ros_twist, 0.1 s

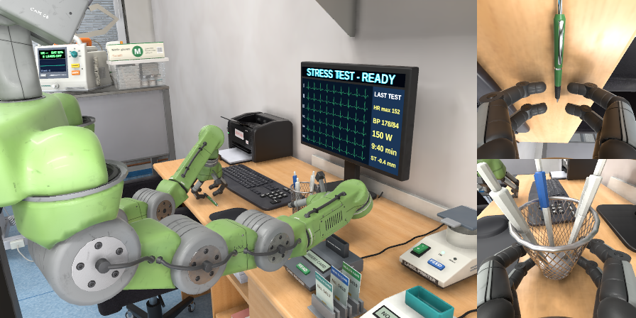R 704 193 45, 8 88 -47, 100 -8 0, 72, tips 18 -45 147, 18 43 146, -18 41 147, -18 -43 147. L 513 540 11, 1 38 -93, -100 1 -1, 28, tips 18 22 130, 18 -22 130, -18 -22 131, -18 22 131. Camera 87 -686 544, 40 87 -30, 90 -43 -5

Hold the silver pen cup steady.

right_twist: {linear: {x: 0.000, y: 0.000, z: 0.000}, angular: {x: 0.00, y: 0.00, z: 0.00}}
right_gripper: {position: 0.057}
right_thumb: {thumb_x: 0.000, thumb_y: 0.000, thumb_z: 0.000}
right_index: {index_x: 0.000, index_y: 0.000, index_z: 0.000}
right_middle: {middle_x: 0.000, middle_y: 0.000, middle_z: 0.000}
right_ring: {ring_x: 0.000, ring_y: 0.000, ring_z: 0.000}
left_twist: {linear: {x: -0.001, y: -0.016, z: 0.009}, angular: {x: 0.08, y: 0.02, z: 0.00}}
left_gripper: {position: 0.028}
left_thumb: {thumb_x: 0.000, thumb_y: 0.000, thumb_z: 0.000}
left_index: {index_x: 0.000, index_y: 0.000, index_z: 0.000}
left_middle: {middle_x: 0.000, middle_y: 0.000, middle_z: 0.000}
left_ring: {ring_x: 0.000, ring_y: 0.000, ring_z: 0.000}
